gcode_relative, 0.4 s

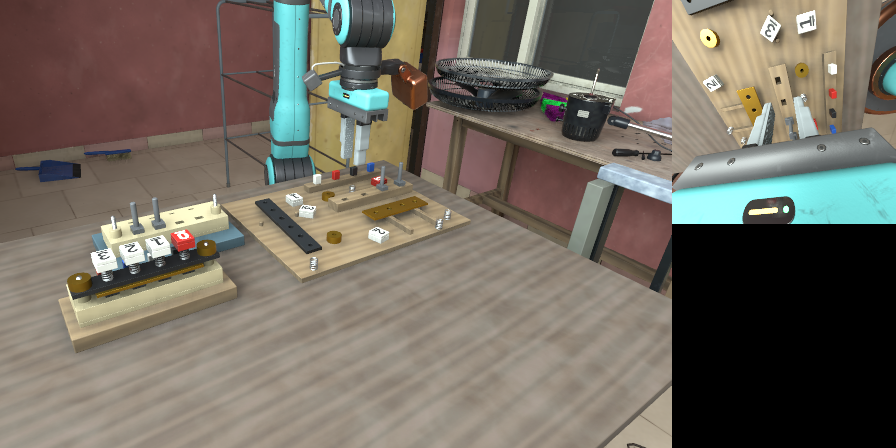R 522 -309 107, 0 -1 -100, -97 26 0, 28. Camera 1017 -971 402, -55 69 -47, 77 64 5

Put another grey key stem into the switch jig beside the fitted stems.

G91 G1 X16.8 Y49.5 Z-44.6
